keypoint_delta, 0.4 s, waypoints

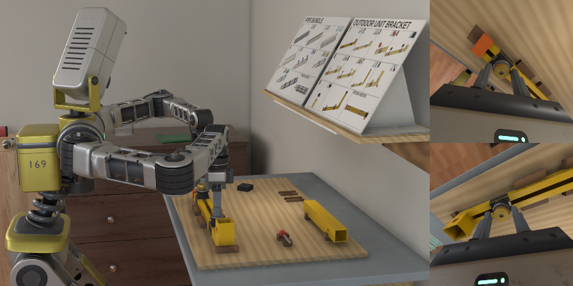R 2 546 1654, 0 100 -1, 0 1 100, 43. L -43 545 1911, 0 100 0, 67 0 -74, 43. Base. Camera 1431, 0 21 98, 100 1 0

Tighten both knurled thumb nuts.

R500500500507500501493500500 L500500500504500504496500496 B500500500
